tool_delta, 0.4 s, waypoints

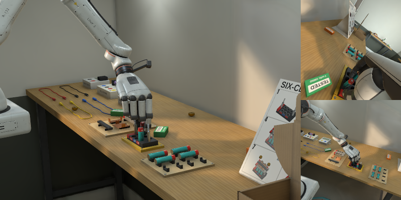R -45 512 1699, 4 100 -6, 40 -7 -91, 25, tips 21 34 177, 22 99 178, 9 63 101, -14 59 91, -31 57 81. Camera 567, -1 24 97, 100 3 0

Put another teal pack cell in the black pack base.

R500502486500500500499t500500500i500500500m500499504r500499502l500499503
